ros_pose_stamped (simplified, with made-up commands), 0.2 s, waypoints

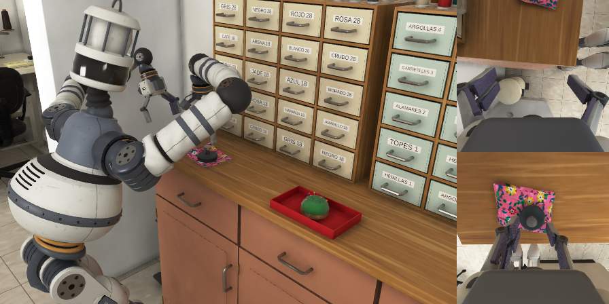R 387 -77 947, 9 0 -100, -2 -100 0, 50. L 410 196 930, 4 -42 -91, -100 -9 0, 120. Camera -454 -1087 1462, 62 67 -40, 73 -68 0
right_pose: {position: {x: 0.3875, y: -0.0768, z: 0.9471}, orientation: {x: -0.999, y: 0.011, z: -0.045, w: 0.001}}
right_gripper: {position: 0.0498}
left_pose: {position: {x: 0.4103, y: 0.1959, z: 0.9303}, orientation: {x: 0.720, y: -0.660, z: 0.160, w: 0.146}}
left_gripper: {position: 0.1200}

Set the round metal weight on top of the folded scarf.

right_pose: {position: {x: 0.3814, y: -0.1040, z: 0.9962}, orientation: {x: -0.999, y: 0.011, z: -0.045, w: 0.001}}
right_gripper: {position: 0.0758}
left_pose: {position: {x: 0.4103, y: 0.1958, z: 0.9303}, orientation: {x: 0.720, y: -0.660, z: 0.160, w: 0.146}}
